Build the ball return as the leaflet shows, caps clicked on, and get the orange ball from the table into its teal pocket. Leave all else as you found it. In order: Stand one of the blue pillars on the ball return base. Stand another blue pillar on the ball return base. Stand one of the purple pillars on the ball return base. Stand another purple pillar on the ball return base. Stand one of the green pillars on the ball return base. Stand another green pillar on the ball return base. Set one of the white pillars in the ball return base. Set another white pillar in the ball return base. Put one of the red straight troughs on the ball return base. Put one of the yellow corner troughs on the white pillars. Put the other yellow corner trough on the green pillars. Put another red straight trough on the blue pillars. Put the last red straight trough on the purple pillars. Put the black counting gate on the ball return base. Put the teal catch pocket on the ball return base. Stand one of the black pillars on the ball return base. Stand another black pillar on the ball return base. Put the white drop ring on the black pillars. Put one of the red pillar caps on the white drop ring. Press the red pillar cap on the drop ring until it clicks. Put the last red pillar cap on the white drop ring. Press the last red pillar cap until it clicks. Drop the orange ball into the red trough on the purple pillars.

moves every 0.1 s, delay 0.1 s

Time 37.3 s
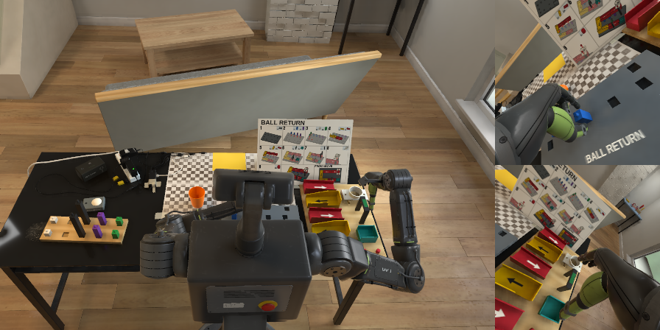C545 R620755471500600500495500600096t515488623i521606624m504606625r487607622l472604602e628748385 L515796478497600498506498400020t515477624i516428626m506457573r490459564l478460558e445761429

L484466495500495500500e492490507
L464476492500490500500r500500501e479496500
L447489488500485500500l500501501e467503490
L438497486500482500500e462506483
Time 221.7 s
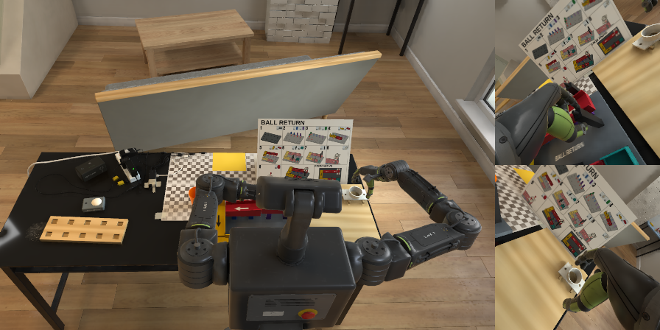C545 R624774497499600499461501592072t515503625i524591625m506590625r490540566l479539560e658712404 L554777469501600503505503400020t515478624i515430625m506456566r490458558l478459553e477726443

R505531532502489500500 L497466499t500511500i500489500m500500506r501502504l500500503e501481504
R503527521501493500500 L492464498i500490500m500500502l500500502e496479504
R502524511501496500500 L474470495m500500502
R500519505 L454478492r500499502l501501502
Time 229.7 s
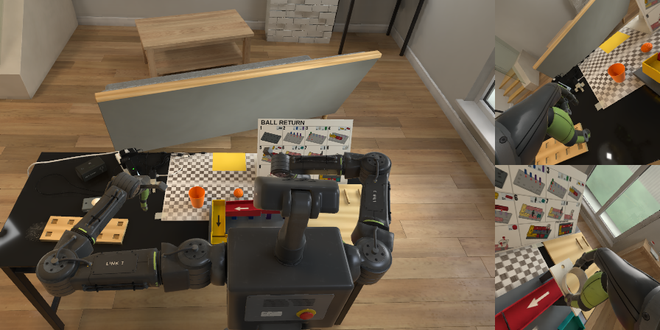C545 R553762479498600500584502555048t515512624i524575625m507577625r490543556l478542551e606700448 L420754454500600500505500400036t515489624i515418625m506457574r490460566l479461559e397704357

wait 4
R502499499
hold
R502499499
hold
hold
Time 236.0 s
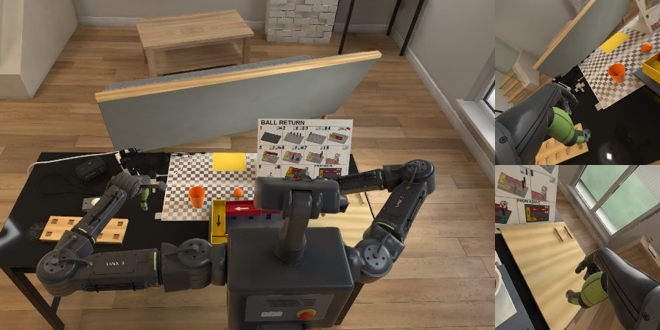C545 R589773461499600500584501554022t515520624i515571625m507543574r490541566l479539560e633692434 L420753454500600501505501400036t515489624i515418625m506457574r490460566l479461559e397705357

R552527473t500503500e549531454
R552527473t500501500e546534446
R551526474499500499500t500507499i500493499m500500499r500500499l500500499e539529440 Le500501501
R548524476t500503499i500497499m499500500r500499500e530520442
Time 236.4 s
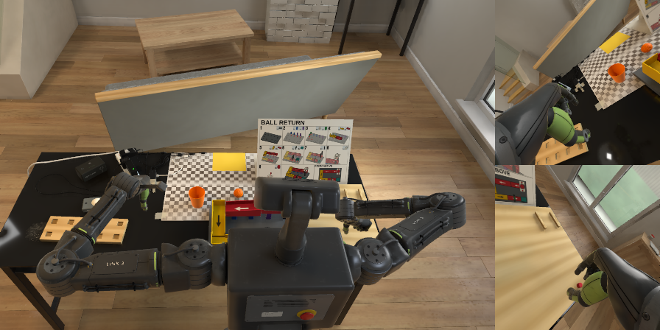C545 R610785450499600500584501554017t515524625i515568625m507543574r490541566l479539560e653704414 L420753454500600500505500400036t515489624i515418625m506457574r490460566l479461559e397704357

R539523481t500509498i501491498m500500498r500500499l500501498e520512453
R528523486t500498501i500503501m500500501r500500501l501500500
R516522492i499504501
R507520497
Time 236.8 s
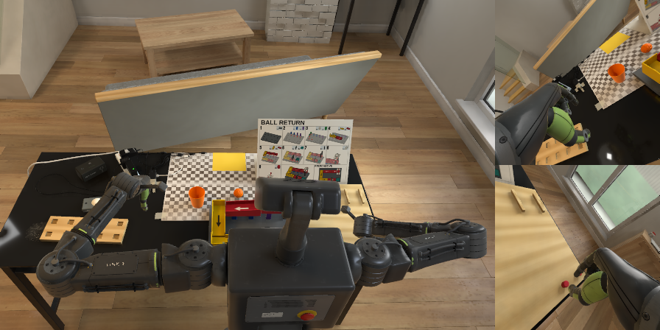C545 R625795443500600499584501555010t515529624i516564625m507543573r490540565l479539559e662711394 L420753454500600501505501400036t515489624i515418625m506457574r490460566l479461559e397704357

R502512499t500498500l500500501
R501504500
hold
hold
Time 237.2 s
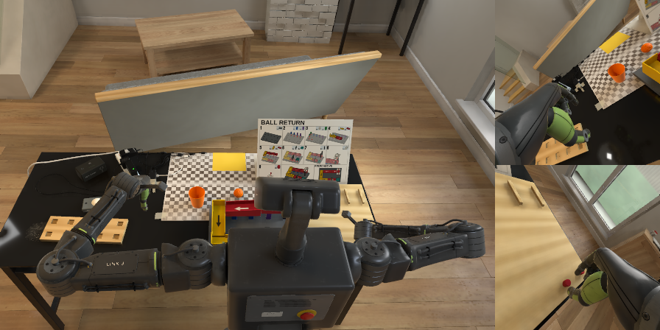C545 R626800442500600500584501554015t515526624i515568625m507543575r490540566l479539560e661712395 L420753454500600501505501400036t515489624i515418625m506457574r490460566l479461559e397705357

hold
hold
R499499500
R499499501
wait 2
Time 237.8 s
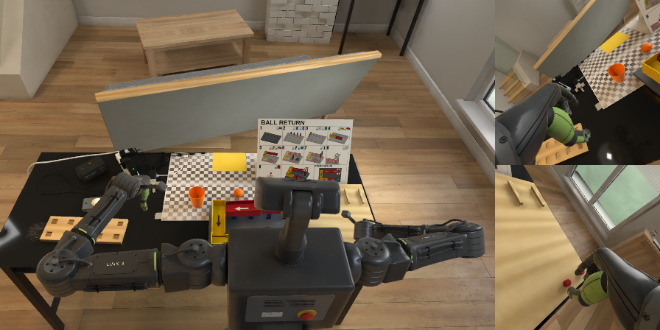C545 R626799442500600500584501554015t515526624i515568625m507543575r490540566l479539560e661712395 L420753454500600501505501400036t515489624i515418625m506457574r490460566l479461559e397705357

hold
R497505501
R495511501
R496513501
R499511501t500506500i500495500
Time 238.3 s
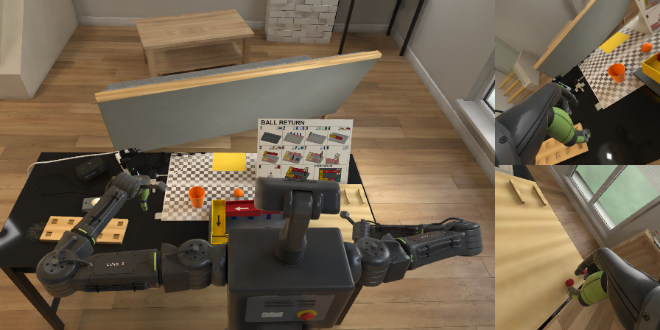C545 R625802443500600499584501554015t515526624i515568625m507543575r490540566l479539560e660713398 L420753454500600501505501400036t515489624i515418625m506457574r490460566l479461559e397705357

R500507500501499500500
Ri500495500
R501499499500500500500t500504500i501495500
Rt500504500i501495500
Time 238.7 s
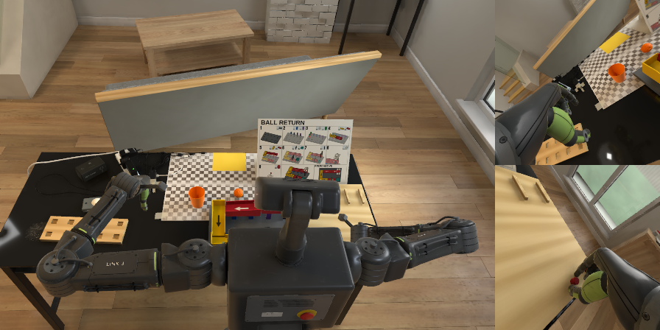C545 R624805443500600500583500555008t515530624i515563625m507543575r490540566l479539560e660714399 L420753454500600501505501400036t515489624i515418625m506457574r490460566l479461559e397705357

Rt500504500i501495500
R500500500t500503499i500497499
R500500500t501509497i501491497m500500498r500500498l500500498
Rt501515494i502485494m500500497r500500497
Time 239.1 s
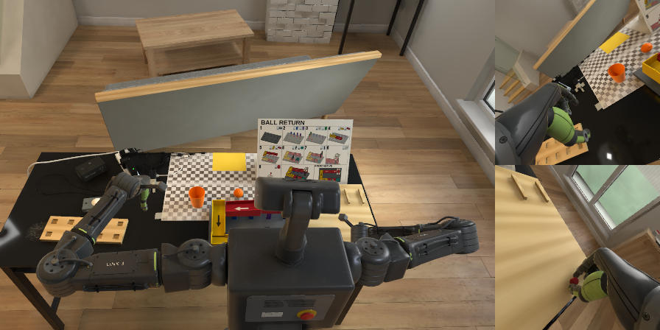C545 R624805443500600500584500555004t515532625i516560626m507543575r490540566l479539560e660714399 L420753454500600501505501400036t515489624i515418625m506457574r490460566l479461559e397705357

Rt502517494i503484494m500500497l501500497
R500498500i503484494m500500497r500500497l501501497
R500490500m500500497r500500497
R499480501m500500497r500500497l501500498
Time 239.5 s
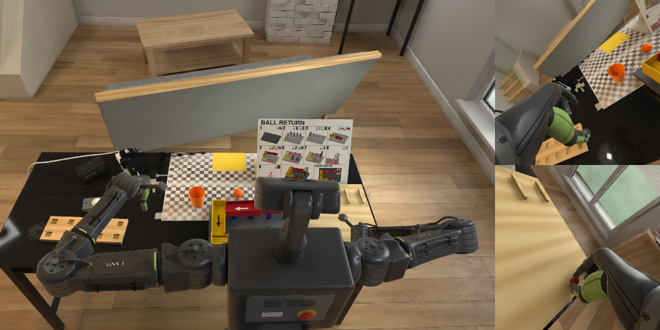C545 R624805443500600500584500555002t515534624i516559625m507543571r490540563l479539557e660714399 L420753454500600501505501400036t515489624i515418625m506457574r490460566l479461559e397705357

R494468503500501500500i502484494m500500497r500500497l500500498
R488459507500503500500
R477456514500505500500m500500497r500501497l500500498
R465458522499507500500
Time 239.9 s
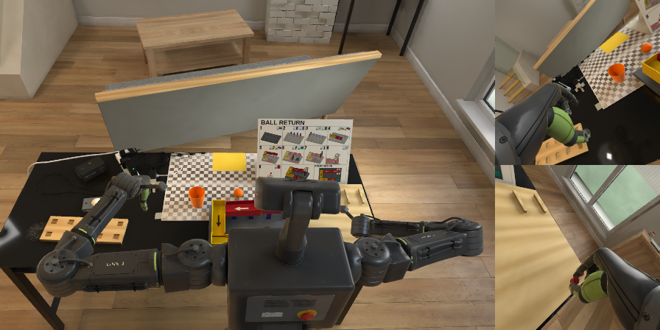C545 R622792445500600500585500553002t515534624i516559625m507544568r490540560l479540554e661711397 L420753454500600501505501400036t515489624i515418625m506457574r490460566l479461559e397705357

R457466527499508500500m500500497l500501498e473491555
R452473531500509500500m500500497r499501498
R450476531500510500500
R449477530500510501500e452489553
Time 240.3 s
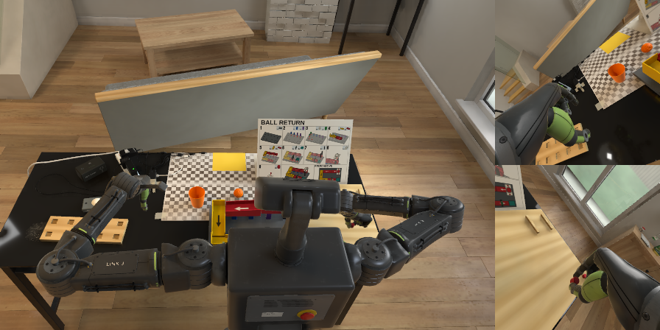C545 R605777456500600500590500543002t515534624i516559625m507544564r490541557l479540552e650708417 L420753454500600501505501400036t515489624i515418625m506457574r490460566l479461559e397704357

R449477530500510501500m500501499r500502499l500501499e446474547
R450477531500510500500e440461541
R451476530500510500500e439456531
R451475530501510501500e438462523
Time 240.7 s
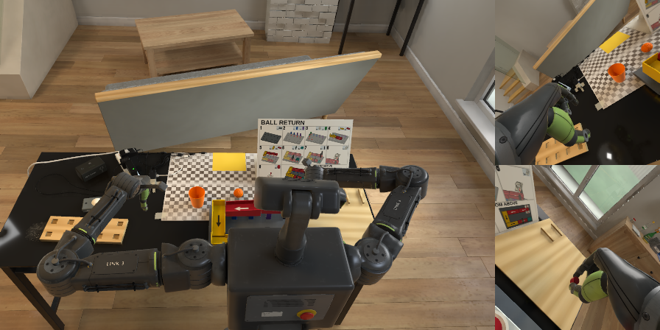C545 R586769467499600499595501531002t515534624i516559625m507544563r490543556l478541551e628699438 L420754454500600500505500400036t515489624i515418625m506457574r490460566l479461559e397705357

R451476530501510501500e439471516
R452479529500510501500e440483512
R457490526500509501500
R464503522501507501500
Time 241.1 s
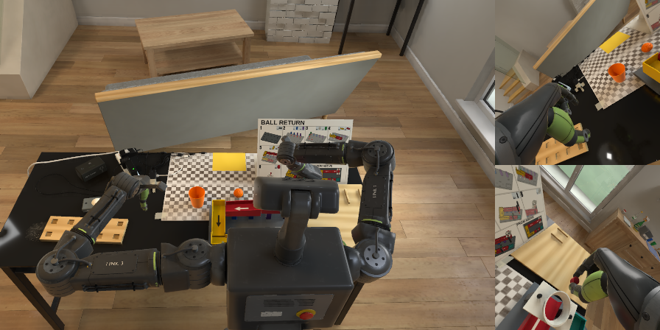C545 R562759483499600499599501514002t515534624i516559625m507545563r490543556l478542551e602686447 L420754454500600500505500400036t515489624i515418625m506457574r490460566l479461559e397705357

R479514514501504500500
R492519506501502500500
R500515501
R502509499
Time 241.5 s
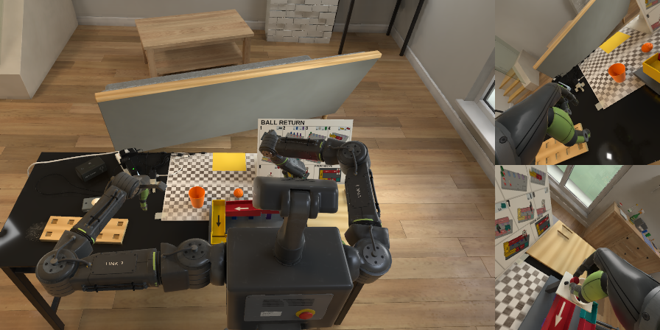C545 R551763490499600500600501506002t515534624i516559625m507545563r490543556l478542551e588692450 L420754454500600500505500400036t515489624i515418625m506457574r490460566l479461559e397705357

hold
hold
hold
hold
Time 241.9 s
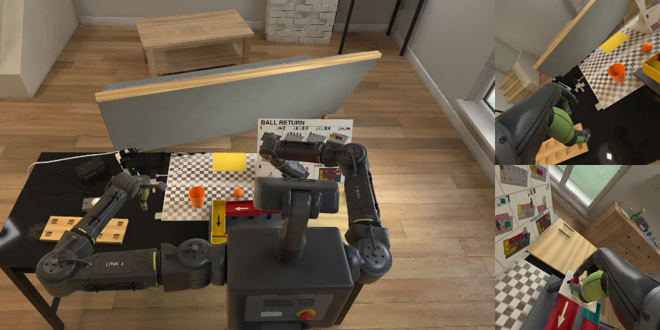C545 R552766490499600500600501506002t515534624i516559625m507545563r490543556l478542551e588693450 L420753454500600501505501400036t515489624i515418625m506457574r490460566l479461559e397705357

hold
R502499498
hold
R502499499
hold
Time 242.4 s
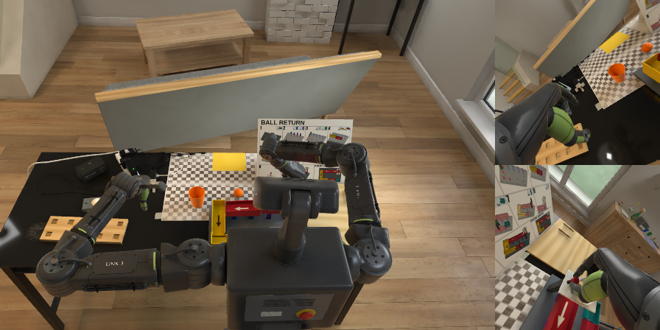C545 R552766489499600500600501506002t515534624i516559625m507545563r490543556l478542551e588693450 L420753454500600500505500400036t515489624i515418625m506457574r490460566l479461559e397705357

hold
R502503500500500501500
R502506500
R503506500
R502503500
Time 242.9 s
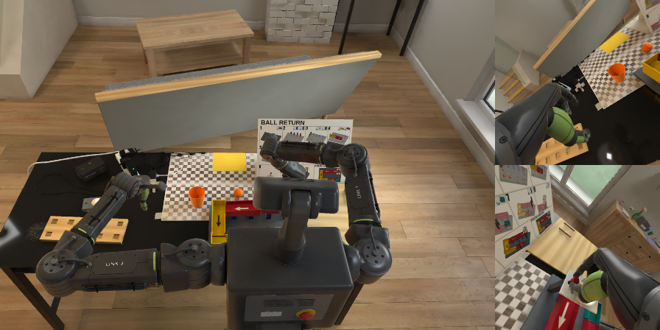C545 R552767490498600500600502506002t515534624i516559625m507545563r490543556l478542551e589694450 L420753454500600500505500400036t515489624i515418625m506457574r490460566l479461559e397705357

R502502499
R501502499
R501502499
R501502499
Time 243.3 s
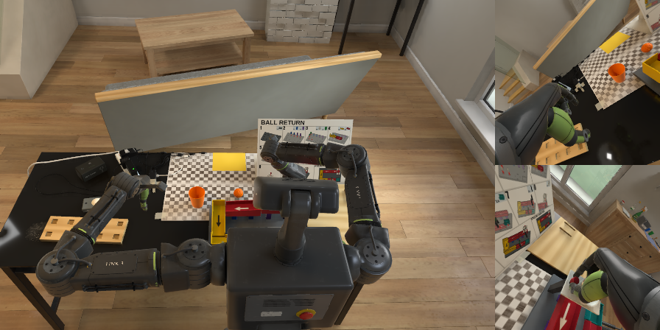C545 R553769490498600500600502506002t515534624i516559625m507545563r490543556l478542551e589695450 L420753454500600500505500400036t515489624i515418625m506457574r490460566l479461559e397705357

R501502499
R501502499
hold
hold
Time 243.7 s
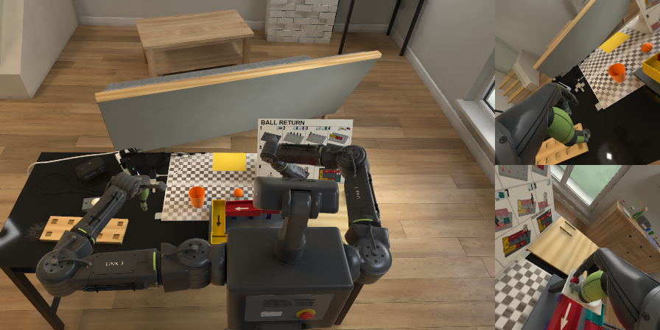C545 R552770490498600500600502506002t515534624i516559625m507545563r490543556l478542551e589696451 L420753454500600500505500400036t515489624i515418625m506457574r490460566l479461559e397705357

hold
R501500499501500501500
R501501499501500502500t502512497i502488496
Rt501504499i501496499
Rt500499500i500501500
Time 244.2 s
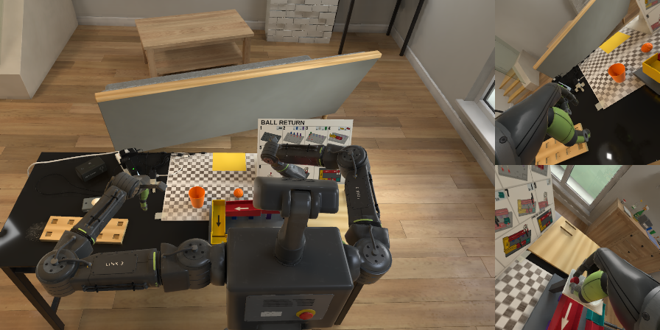C545 R552770490497600501600503506002t515534624i516559625m507545563r490543556l478542551e590696451 L420753454500600500505500400036t515489624i515418625m506457574r490460566l479461559e397705357

Rt500497500i500503500
Rt500496500i499505500
Rt500493500i499508500m500499505r500498504l500499504
Rt500493500i499509500m500499504l500499503
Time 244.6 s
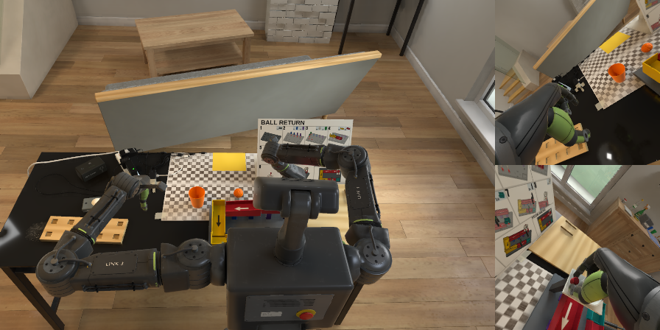C545 R552770490497600501600503506007t515531624i516561625m507545563r490543556l478542551e590696451 L420753454500600500505500400036t515489624i515418625m506457574r490460566l479461559e397705357

Rt499493500i499509500m499499508r500498507l501498506
R501499499r500499504l500499503
R500494499t500496500i500505501m500501504r500500504l500500503
R499488499t500503500i501500500m500500504r500499504l501499503e497492499
